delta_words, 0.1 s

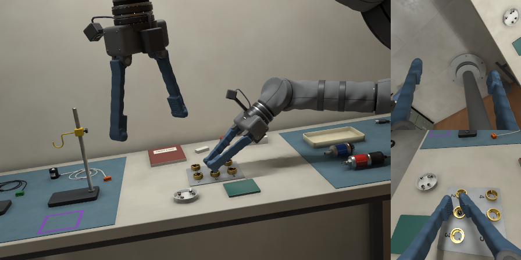R -7 387 1050, -78 57 -24, -30 -1 95, 13. L -98 176 713, 0 100 0, 67 0 75, 124. Camera 1228, -4 27 96, 99 13 0

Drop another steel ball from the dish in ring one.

R left 27 up 11 near 29 cw 3 L right 0
